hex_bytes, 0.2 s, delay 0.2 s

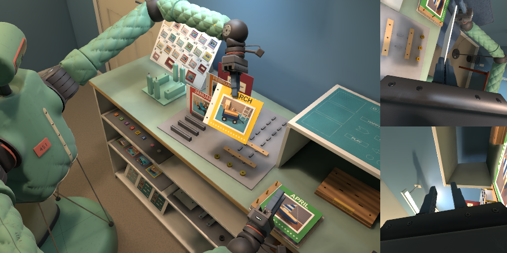R 283 802 572, 62 -35 70, 30 93 21, 31. L 161 637 876, 1 74 -67, -56 -55 -62, 1. Base. Camera 1758, 1 67 74, 100 -1 0

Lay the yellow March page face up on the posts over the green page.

73A76E90890B7E183CB80A097758C76BA82675AFFF800800800
